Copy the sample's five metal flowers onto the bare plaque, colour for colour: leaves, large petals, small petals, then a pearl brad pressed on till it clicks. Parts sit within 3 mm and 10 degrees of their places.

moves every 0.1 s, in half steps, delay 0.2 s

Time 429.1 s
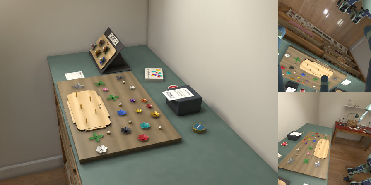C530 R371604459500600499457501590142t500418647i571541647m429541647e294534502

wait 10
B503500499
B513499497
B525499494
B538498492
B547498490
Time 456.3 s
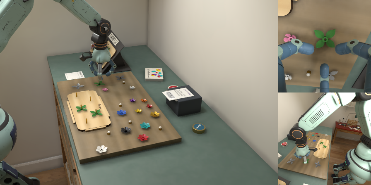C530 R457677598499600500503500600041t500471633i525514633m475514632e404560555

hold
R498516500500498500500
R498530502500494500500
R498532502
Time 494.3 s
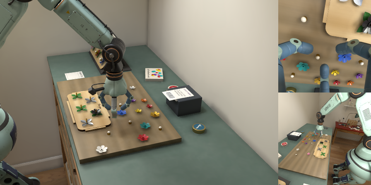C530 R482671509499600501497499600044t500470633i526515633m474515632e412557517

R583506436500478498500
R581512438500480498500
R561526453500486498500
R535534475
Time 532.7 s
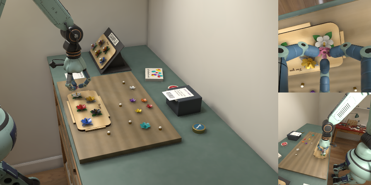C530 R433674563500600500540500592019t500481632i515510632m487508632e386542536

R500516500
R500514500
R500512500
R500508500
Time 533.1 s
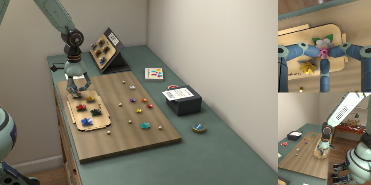C530 R433678563500600500540500592019t500481632i515510632m487508632e389544537

hold
hold
hold
R500506500
R500512500t500505497i495495497m502499499
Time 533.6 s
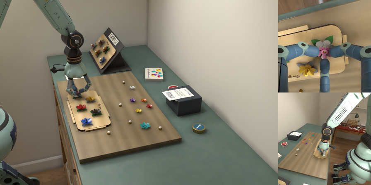C530 R433679563500600500540500592019t500481632i515510632m487508632e390544537

R500510500t500502499i498498499m501500500
Rt500499500i501501500m499501500
Rt500496500i503502500m497502500
Rt500495500i504502500m495502500
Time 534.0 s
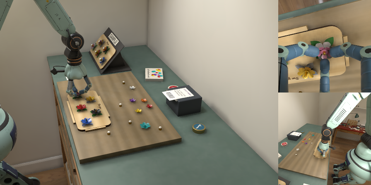C530 R433680563500600500540500592019t500481632i515510633m487508632e391545538

Ri504502500m495503500
Rt500499500m496502501
hold
Ri501500500
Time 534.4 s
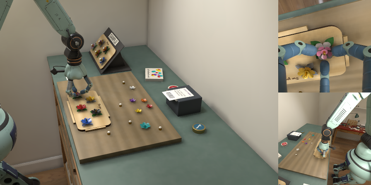C530 R433681563500600500540500592029t500476632i519512633m482511632e391545538

hold
Rm499500500
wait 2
R502476500
R510452498t500499500i501500500m499501500
R542454495
R580472494500498500500
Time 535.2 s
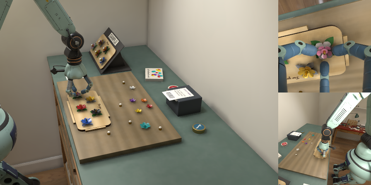C530 R433677563500600500540500592031t500477632i520512633m480511633e388543536

R602488494500496500500
R608496492500496500500
R606500490500496500500
R606502490500496500500
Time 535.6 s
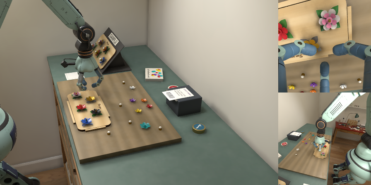C530 R451672562500600500538500592033t500476632i521512633m479512633e397547537

R608502490500496498500
R608500492500496498500
R610500492500496498500
R608502490500496498500
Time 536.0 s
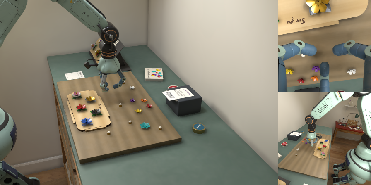C530 R474672559499600500536500593033t500476632i521512633m479512633e410557537

R606506490500496498500
R598514492500496498500
R572526496
R544534497
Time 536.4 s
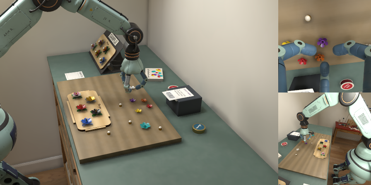C530 R500673557499600500532501595033t500476632i521512633m479512633e424573538

R518522498
R504508500
hold
hold
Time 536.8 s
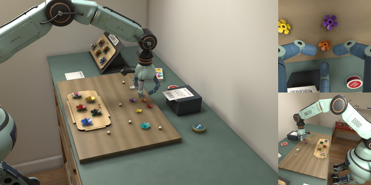C530 R506678556499600500532500595033t500476632i521512633m479512633e429579538

R500518502
R500536502500502500500
R500540502
R500530502
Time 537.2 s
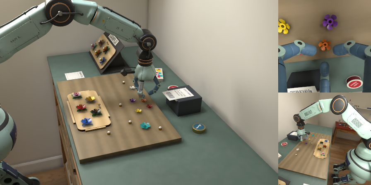C530 R506681557500600500532500595033t500476632i521512633m479512633e430581538

R500518500
hold
hold
Rt500505500i496498500m504497500
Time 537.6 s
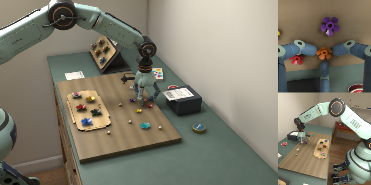C530 R506686557500600500533500594033t500476632i521512633m479512633e431583539

hold
Rt500505500i496498500m504497500
Rt500503500i495497500m505498500
Rt500503500m505498500
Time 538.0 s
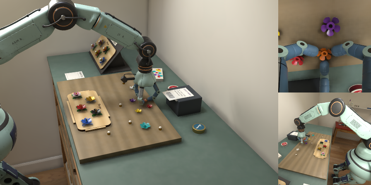C530 R506686557500600500533500594024t500480632i518510633m482510633e431583539

Rt500499500i499499499m501499499
Rt500501498i497498497m503498497
R500502500i496498496m504497496
Rt500504499i496498498m504497498
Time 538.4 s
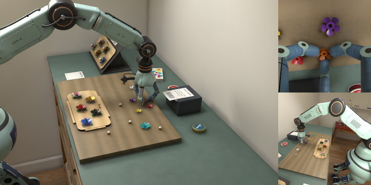C530 R506686557500600500533500594021t500481632i516509632m484509632e431583539

Rt500504499
Rt500504498
Rt500504497i496497498m504496497
Rt500505497i495496497m505495497
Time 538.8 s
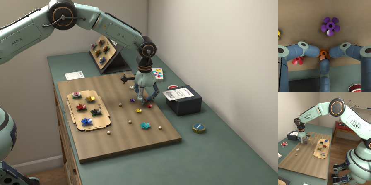C530 R506686557500600500533500594020t500481632i515509632m485509632e431583539

R500498500m506495496
R500480500m505495497
R498458498500498498500t500504497i496497498m504496497
R484434492500496498500t500504498i497497499m503496498
R466426481500496500500
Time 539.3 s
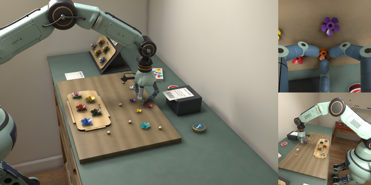C530 R506683557500600500533500594019t500481632i515508632m485508632e429580538

R441450467500496502500t500505497i497497498
R419480454500494502500i496497497m504495497
R407494446500494500500t500506496m505495496
R405500446500496500500i495496496
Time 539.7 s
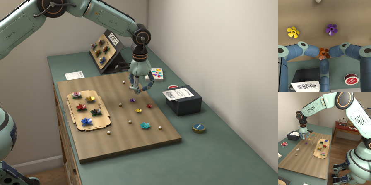C530 R496671552500600500530500596019t500481633i515508632m485508632e419565534

R405500446500496502500
R409500446498494502500i496496497
R409502446498494502500m505494496
R411504450500496502500
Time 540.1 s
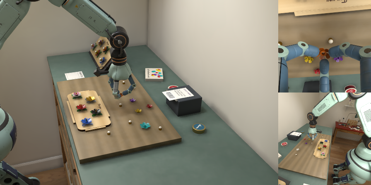C530 R476671540501600501526499597019t500481633i515508632m485508632e406552529

R429508460
R451512471498498502500
R476510485
Rt500505497i498498499m502496498
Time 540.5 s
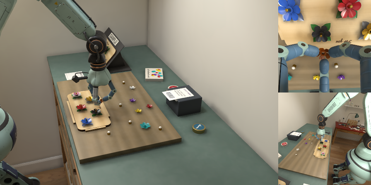C530 R459672530501600501523499597019t500481633i515508632m485508632e397546525

hold
Ri499497499
R500502500
R500512502
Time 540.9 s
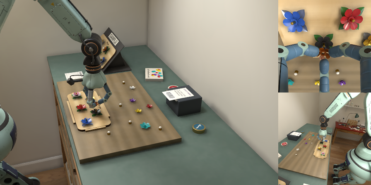C530 R457673529500600500523500597019t500481633i515508632m485508632e397546525

R500522502
R500522500
R500516500
R500512500
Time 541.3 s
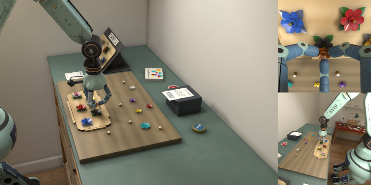C530 R457676529500600500523500597019t500481633i515508632m485508632e400547526

R500512500
R500508500
hold
hold
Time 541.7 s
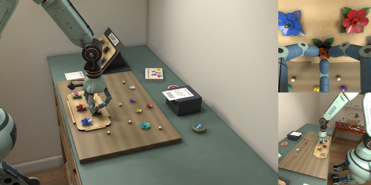C530 R457679529500600500523500597019t500481633i515508632m485508632e401548526

R500506500
R500514500t500504497i499498499m502497498
Rt500501499i500499500m501499500
Rt500499500i501501500m499501500
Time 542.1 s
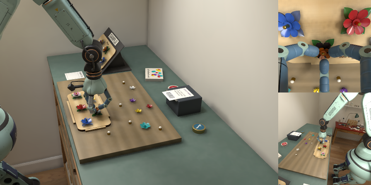C530 R457680529500600500523500597019t500481633i515508632m485508632e402549526

R500500500t500497500i503502500m497502500
Rt500495500i505503500m495503500
Rt500497500
Ri503502500m497502500
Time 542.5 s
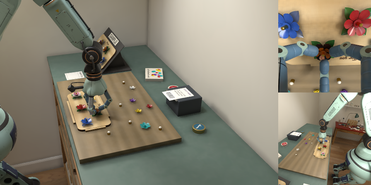C530 R457681529500600500523500597025t500478633i517510632m483509632e402549526

hold
hold
hold
R500478500
R506456502t500499500i501501500m499501500
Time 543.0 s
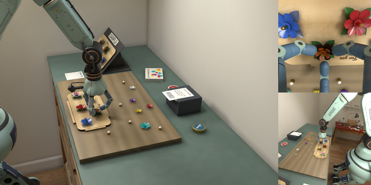C530 R457681529500600500523500597031t500476633i520511632m480511632e402549526

R536454505500494500500
R570470509500488500500
R592486512500484500500
R598496514500484500500
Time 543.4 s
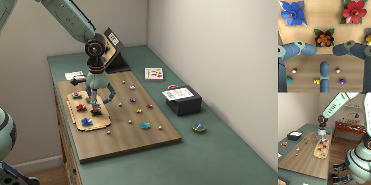C530 R465672530500600500518500598033t500476633i521512632m479512632e402549526

R598500514500484500500
R600502514502482498500
R598508514502482498500
R588516512500486498500
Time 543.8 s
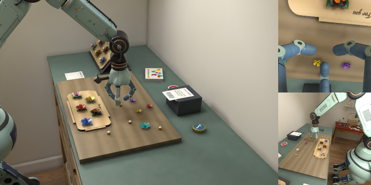C530 R486672533499600500506500600033t500475633i521512632m479512632e415559527

R564526509500492498500
R536530505
R516520502
hold
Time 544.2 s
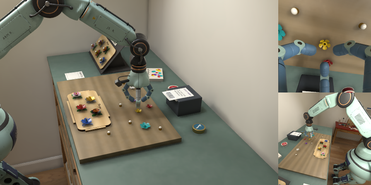C530 R500677535499600500499500600033t500475633i521512632m479512632e425571528

hold
hold
R496520502
R494538504
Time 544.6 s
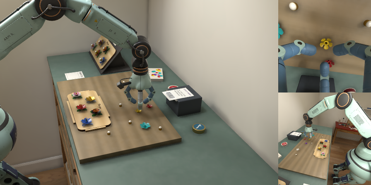C530 R501678535500600500499500600033t500475633i521512632m479512632e425571528

R496540504
R498532502
R498518500
hold
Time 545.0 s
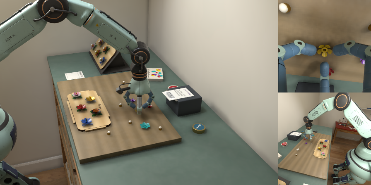C530 R500685536500600500499500600033t500475633i521512632m479512632e427574529

hold
Rt500506500i496498500m504498500
hold
Ri496498500m504498500
Rt500503500i496497500m504498500
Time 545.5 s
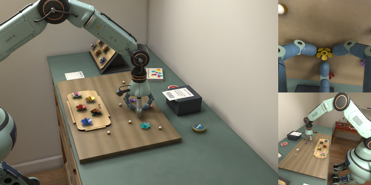C530 R500686536500600500499500600029t500478633i520511632m480511633e427574529

Rt500503500i496497500m504498500
Rt500498500i501500500m504497500
Rt500500499i498499499m501499499
Rt500502498i495497497m503498497
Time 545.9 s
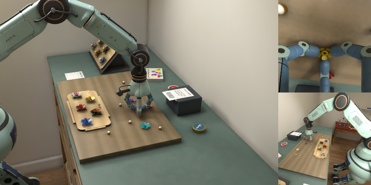C530 R500686536500600500499500600021t500482633i517510633m484509633e427574529

Rt500504498m504498497
R500502500500498500500
Rt500504498i496496497
Ri495496497m504498498
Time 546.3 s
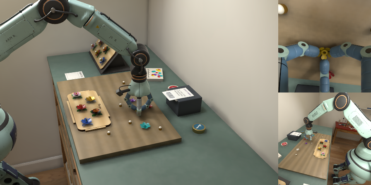C530 R500686536500600500499500600020t500481632i516510632m486508631e427574529

Rt500505497i494495496
R500498500t500506497i493495496m505497497
R500480500500502500500
R498456500500506500500
R482434500500512500500
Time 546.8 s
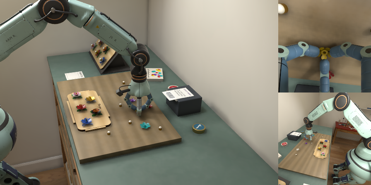C530 R500685536500600500498500600020t500481633i516510632m486508631e427573529

R458428501500518500500
R428448502500520500500
R402480502500520502500
R390498502500520502500
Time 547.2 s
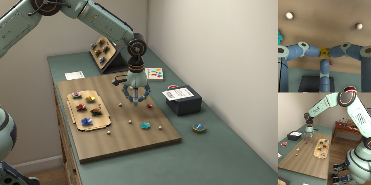C530 R494672536501600500509500600019t500482633i515510633m486508631e417561528

R388502504500518502500
R388500504500518502500
R392500504500518502500i494494495m504498498
R392502502500518502500
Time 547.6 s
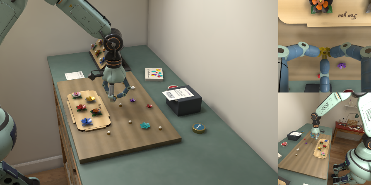C530 R470671537501600500523499597019t500482633i515510633m486508631e402549528

R396504502500516502500
R416508502500510502500
R440512501500506502500
R472510501
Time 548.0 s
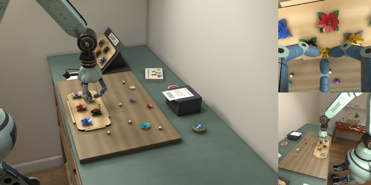C530 R447671537501600500535499594019t500482633i515510633m486508631e389542527

hold
R500500500t500506496i494493495m503498499
hold
R500502500
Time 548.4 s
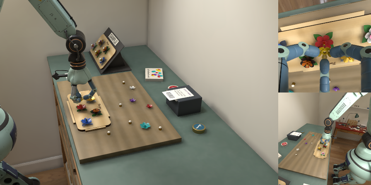C530 R442673538501600500536499593019t500482633i515510633m486508631e388541527

R500512500
R500522498
R500522498
R500516500
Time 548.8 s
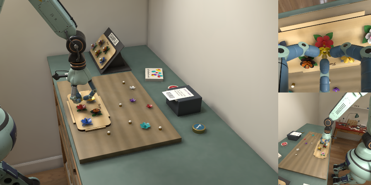C530 R441674537500600500536500593019t500482633i515510633m487508632e390542528

R500514500
R500512500i494492495
hold
R500502500
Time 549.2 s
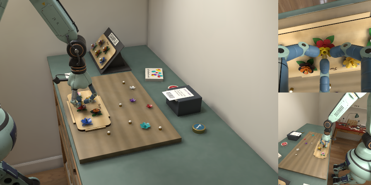C530 R442678537500600500536500593019t500482633i515510633m487508632e392544528

hold
hold
R500508500
R500514500t500505497i495494496m502499500
R500510500t500502499i498498499m501500500
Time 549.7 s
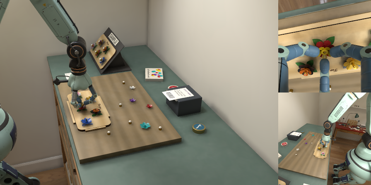C530 R442679537500600500536499593019t500481633i515510633m487508632e393544528

Rt500499500i501501500m499501500
Rt500496500i503502500m497502500
Rt500494500i505503500m495503500
Rt500496500i504502500m495503500
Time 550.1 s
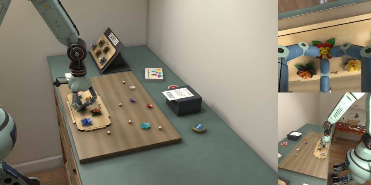C530 R442680537500600500536499593020t500481633i516510633m486508632e394544529

Rm496502500
Ri501500500
Rm498501501
Ri500499500
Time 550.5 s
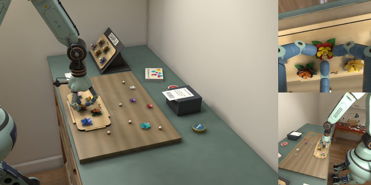C530 R442681537500600500536500593031t500476633i520512633m481511632e394544529

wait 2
R500478500
R506456502t500499500i501501500m499500500
R534456513
R565468525
